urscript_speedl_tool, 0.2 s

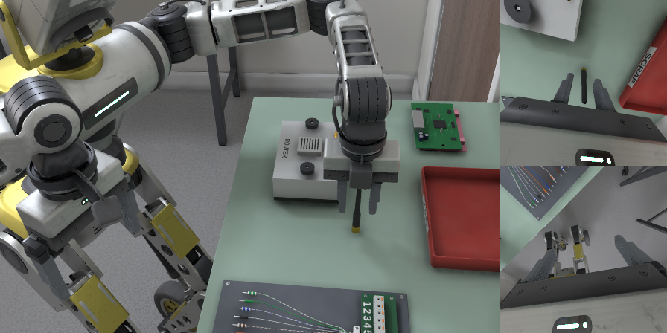R -223 512 440, 0 100 0, -56 0 -83, 110. L 129 661 647, 0 100 0, 99 0 -15, 38. Base. Camera 725, -5 66 75, 100 7 0

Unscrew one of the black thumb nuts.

speedl(in_tool([0.000, 0.000, 0.000, 0.00, 0.00, 0.00]), a=5) # right
rq_move(0) # right
speedl(in_tool([0.012, -0.004, -0.212, 0.00, -0.01, 1.82]), a=5) # left
rq_move(168) # left
set_base([0.000, 0.000, 0.00])
